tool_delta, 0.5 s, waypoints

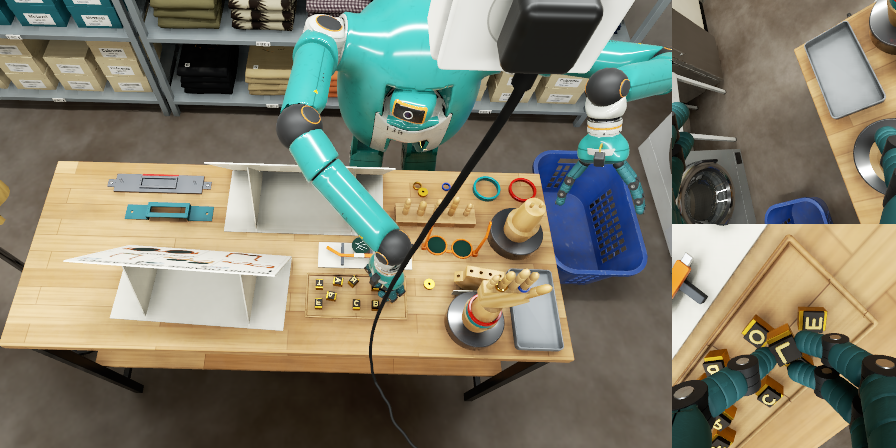R 126 1125 395, 0 100 0, 67 0 -74, 9, tips 0 -14 145, 12 15 147, -12 10 145. L 560 895 503, 16 76 -63, -82 46 35, 126, tips 0 75 145, 12 -74 147, -12 -74 147. Base. Camera 2066, 1 89 45, 100 -1 0

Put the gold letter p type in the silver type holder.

R542515523500501455491t500504498i500494498m500499500 L500500500499501499500 B500500500
